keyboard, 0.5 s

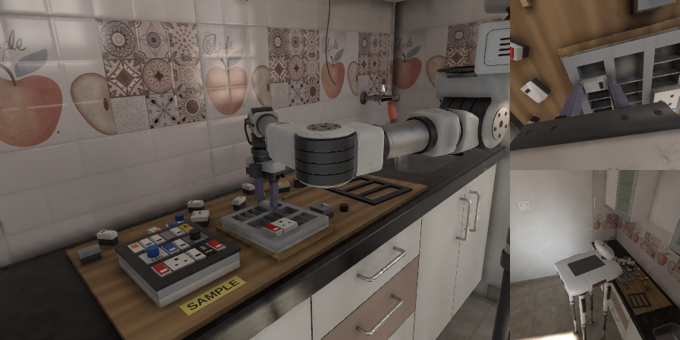R 11 332 856, 0 100 0, 66 0 -75, 44. Base. Camera 1219, -2 27 96, 100 7 0

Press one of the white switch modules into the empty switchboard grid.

> r6 z15
